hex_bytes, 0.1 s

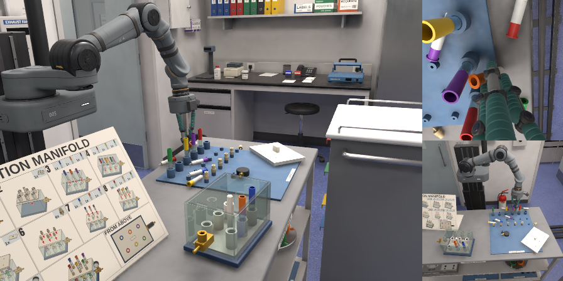R -102 464 1335, 9 99 -10, -98 7 -18, 18. Base. Camera 509, -1 31 95, 100 3 0

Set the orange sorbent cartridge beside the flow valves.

7E6820753800800800FFF800800800
